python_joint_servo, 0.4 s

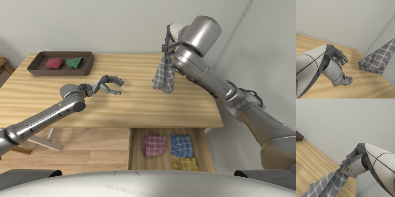R joints 45 28 -38 133 11 -101 53, 610 -87 1193, 37 7 -93, 92 15 37, 0, tips 17 40 135, 26 53 135, 7 53 136, -11 52 131. L joints 14 55 -39 118 58 -19 62, 561 157 982, -3 -88 -47, -100 5 -3, 50, tips 13 -18 134, 25 -84 136, 7 -83 136, -11 -84 132. Torso joints 834. Base. Head 0 56. Camera 126 2 1520, 56 0 -83, 0 -100 0
right.servo_j([0.778, 0.497, -0.655, 2.318, 0.198, -1.767, 0.918])
right.gripper.move(0.000)
right.move_thumb(0.017, 0.040, 0.135)
right.move_index(0.026, 0.053, 0.135)
right.move_middle(0.007, 0.053, 0.136)
right.move_ring(-0.011, 0.052, 0.131)
left.servo_j([0.239, 0.967, -0.686, 2.064, 1.015, -0.327, 1.083])
left.gripper.move(0.050)
left.move_thumb(0.013, -0.018, 0.134)
left.move_index(0.025, -0.084, 0.136)
left.move_middle(0.007, -0.083, 0.136)
left.move_ring(-0.011, -0.084, 0.132)
torso.move(0.834)
base.move(0.000, 0.000, 0.000)
head.move(0.001, 0.976)

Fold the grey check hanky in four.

right.servo_j([0.778, 0.497, -0.653, 2.320, 0.200, -1.769, 0.917])
right.move_thumb(0.019, 0.058, 0.129)
right.move_index(0.023, 0.043, 0.131)
right.move_middle(0.006, 0.047, 0.133)
